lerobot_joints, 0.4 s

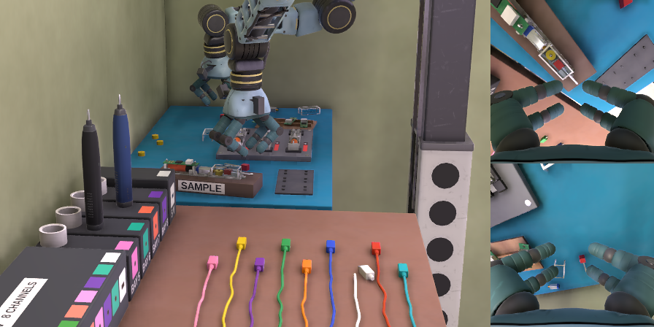R joints 6 15 -20 92 9 -99 39, 402 -235 51, -6 -15 -99, 94 -34 0, 40, tips 18 -28 112, 19 28 112, -19 28 112, -19 -28 112. L joints 68 70 -119 121 -128 54 -75, 292 278 74, -1 0 -100, -77 -64 0, 22, tips 19 19 109, 19 -19 109, -19 -19 109, -19 19 109. Torso joints 905. Base. Camera 160 1763 526, 9 -95 -30, -100 -9 0
{"right_j1.pos": 6.0, "right_j2.pos": 14.9, "right_j3.pos": -19.8, "right_j4.pos": 92.0, "right_j5.pos": 8.8, "right_j6.pos": -98.7, "right_j7.pos": 39.0, "right_grip.pos": 35, "right_thumb_x.pos": 18.2, "right_thumb_y.pos": -28.1, "right_thumb_z.pos": 112.3, "right_index_x.pos": 18.6, "right_index_y.pos": 27.7, "right_index_z.pos": 111.9, "right_middle_x.pos": -18.6, "right_middle_y.pos": 27.7, "right_middle_z.pos": 112.1, "right_ring_x.pos": -18.6, "right_ring_y.pos": -27.6, "right_ring_z.pos": 112.0, "left_j1.pos": 67.7, "left_j2.pos": 69.7, "left_j3.pos": -118.9, "left_j4.pos": 120.6, "left_j5.pos": -127.9, "left_j6.pos": 54.3, "left_j7.pos": -74.6, "left_grip.pos": 20, "left_thumb_x.pos": 18.7, "left_thumb_y.pos": 19.5, "left_thumb_z.pos": 109.3, "left_index_x.pos": 18.6, "left_index_y.pos": -19.0, "left_index_z.pos": 109.2, "left_middle_x.pos": -18.6, "left_middle_y.pos": -19.0, "left_middle_z.pos": 109.3, "left_ring_x.pos": -18.6, "left_ring_y.pos": 18.7, "left_ring_z.pos": 109.2, "t1.pos": 904.8, "forward.pos": 0.0, "left.pos": 0.0, "turn_left.pos": 0.0}

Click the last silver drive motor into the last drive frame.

{"right_j1.pos": -9.3, "right_j2.pos": 22.7, "right_j3.pos": -4.7, "right_j4.pos": 102.9, "right_j5.pos": 14.9, "right_j6.pos": -96.8, "right_j7.pos": 41.2, "right_grip.pos": 35, "right_thumb_x.pos": 18.2, "right_thumb_y.pos": -28.3, "right_thumb_z.pos": 112.4, "right_index_x.pos": 18.6, "right_index_y.pos": 28.2, "right_index_z.pos": 112.0, "right_middle_x.pos": -18.6, "right_middle_y.pos": 28.0, "right_middle_z.pos": 112.3, "right_ring_x.pos": -18.6, "right_ring_y.pos": -27.7, "right_ring_z.pos": 112.1, "left_j1.pos": 67.7, "left_j2.pos": 69.6, "left_j3.pos": -118.9, "left_j4.pos": 120.6, "left_j5.pos": -127.9, "left_j6.pos": 54.3, "left_j7.pos": -74.6, "left_grip.pos": 20, "left_thumb_x.pos": 18.9, "left_thumb_y.pos": 20.2, "left_thumb_z.pos": 109.3, "left_index_x.pos": 18.6, "left_index_y.pos": -19.5, "left_index_z.pos": 109.4, "left_middle_x.pos": -18.6, "left_middle_y.pos": -18.7, "left_middle_z.pos": 109.1, "left_ring_x.pos": -18.6, "left_ring_y.pos": 18.3, "left_ring_z.pos": 108.9, "t1.pos": 904.8, "forward.pos": 0.1, "left.pos": 0.0, "turn_left.pos": 0.0}
